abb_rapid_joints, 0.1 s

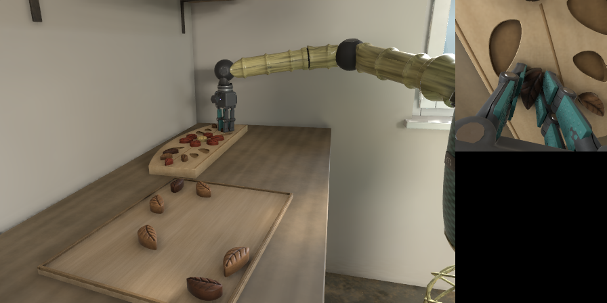R joints 109 58 62 70 104 82 -42, 843 -600 46, 0 1 -100, 78 -63 0, 25. Torso joints 478. Base. Camera 465 766 362, 25 -92 -29, -97 -26 -2
MoveAbsJ [109.1,57.6,62.2,70.3,103.7,82.4,-41.9], vmax, fine, tool0;
g_MoveTo 24.8;
Set_torso [478.3];
Set_base [0.0,0.0,0.0];

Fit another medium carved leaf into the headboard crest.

MoveAbsJ [109.0,57.6,62.2,70.4,103.7,82.3,-41.8], vmax, fine, tool0;
g_MoveTo 35.0;
